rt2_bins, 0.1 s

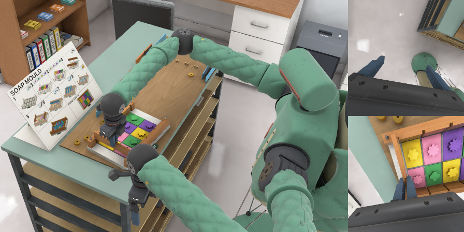R 732 170 99, 4 -1 -100, -22 -97 0, 7. L 467 509 263, 0 0 -100, 0 -100 0, 110. Base. Camera 202 1159 1289, 20 -70 -68, -95 -32 5

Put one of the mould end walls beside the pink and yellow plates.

0 128 128 127 129 129 128 254 128 128 128 128 128 128 0 128 128 128
